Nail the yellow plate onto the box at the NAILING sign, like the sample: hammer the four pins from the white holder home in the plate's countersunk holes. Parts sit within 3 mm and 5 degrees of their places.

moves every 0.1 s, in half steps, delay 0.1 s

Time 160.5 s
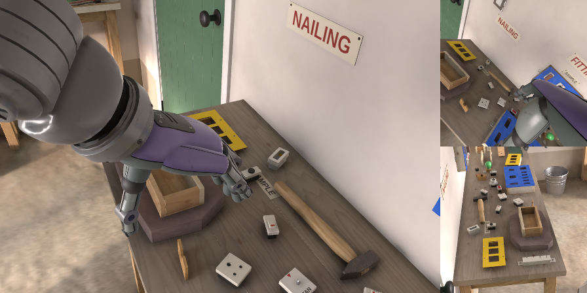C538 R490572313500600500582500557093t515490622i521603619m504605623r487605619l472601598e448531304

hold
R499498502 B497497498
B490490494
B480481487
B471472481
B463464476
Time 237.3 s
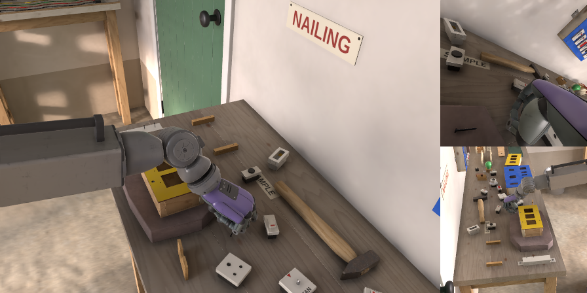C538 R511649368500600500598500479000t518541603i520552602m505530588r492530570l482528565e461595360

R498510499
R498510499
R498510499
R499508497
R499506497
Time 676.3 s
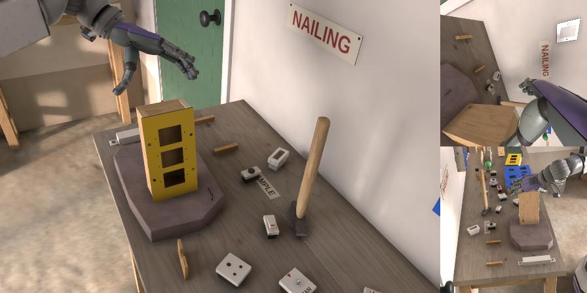C538 R471588406527579444590500543093t515470610i522623606m504624610r488625607l470618584e422549397

R517466463536500519500
R521470461536500519500
R522472459537500517500
R522474459535502516500
R520478458535502516500
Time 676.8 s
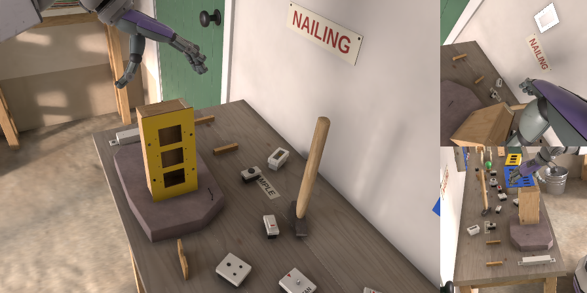C538 R475581399513595472590500543093t515470610i522623606m504624610r488625607l470618584e430537377

R521484457537500517500
R521488457537500517500
R521492457537500517500
R521498457536500519500
R522504455534500518500
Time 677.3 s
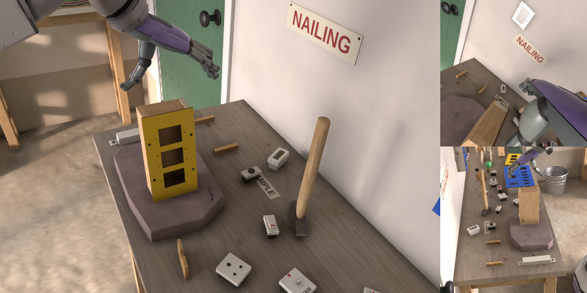C538 R479578390499600503590500543093t515470610i522623606m504624610r488625607l470618584e438534357

R522508455537500517500
R521512457537500517500
R520516458537502517500
R518522462536502519500
R515526467536500519500
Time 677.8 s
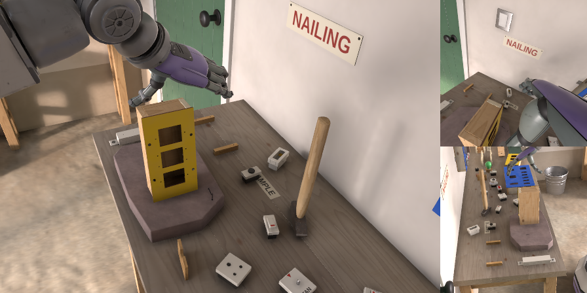C538 R484580381484593533590500543093t515470610i522623606m504624610r488625607l470618584e447540337

R515534469537500517500
R513538473535500516500
R509542475535500516500
R507544478536500519500
R505548484536500519500
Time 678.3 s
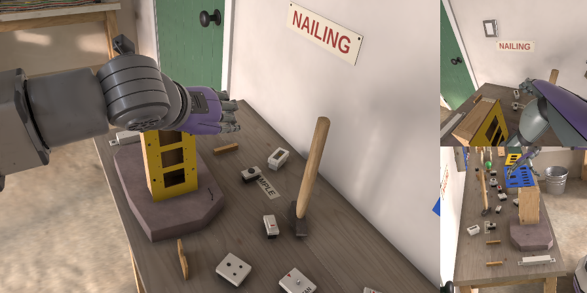C538 R487588375472576559590500543093t515470610i522623606m504624610r488625607l470618584e454554322

R502550489536500519500
R498552496537500517500
R494552501537500517500
R490554508535500516500
R487556513534500518500
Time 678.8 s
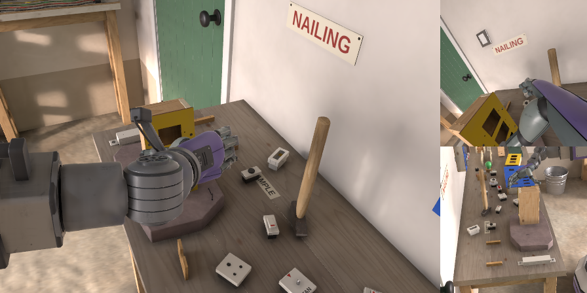C538 R487600374462549579590500544093t515470610i522623606m504624610r488625607l470618584e458575314

R485558516536500519500
R483558518536500519500
R485550516531500515500
R488538511522500510500
R493522507513500506500
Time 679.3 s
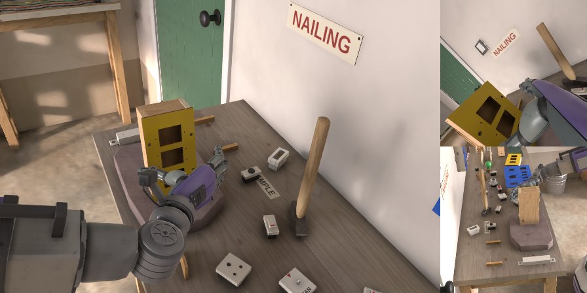C538 R484613378457518589590500544093t515470610i522623606m504624610r488625607l470618584e458599314

R496508502505500503500
R498498499502500501500
hold
hold
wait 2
R496500507
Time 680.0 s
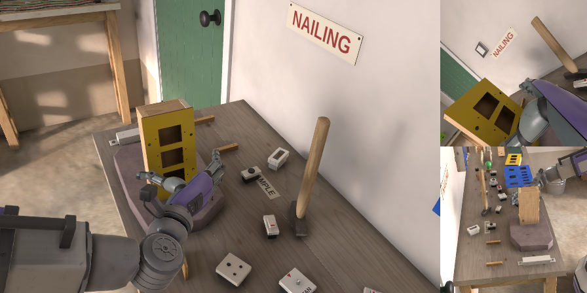C538 R483616379457511589590500544093t515470610i522623606m504624610r488625607l470618584e457604315

R491502513
R488504521
R486504524502500501500
R484504528
R482504527
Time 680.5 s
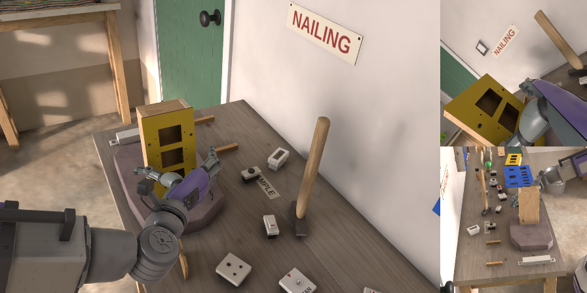C538 R480617384456510589590500544093t515470610i522623606m504624610r488625607l470618584e456605318

R486502522
R489502517502502501500
R493500510
hold
Rt500500499
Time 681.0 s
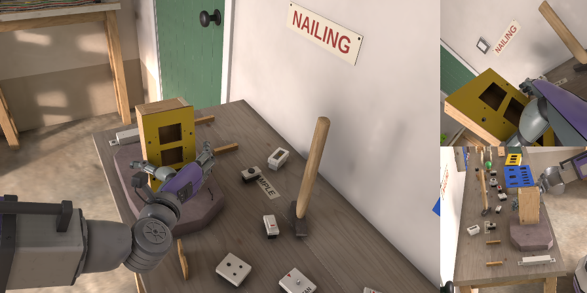C538 R478617389457509590590500543093t515470610i522623606m504624610r488625607l470618584e453606323

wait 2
Rt500501501i500497503m500496503r500496503l501497504
Rt501500500i500495504m500495504r500494504l501495505
Ri500495504m500495504r500494504l501495505
Ri500494504m500495504r500495504l501496504
Ri500495504m500495504r500496503l501496503
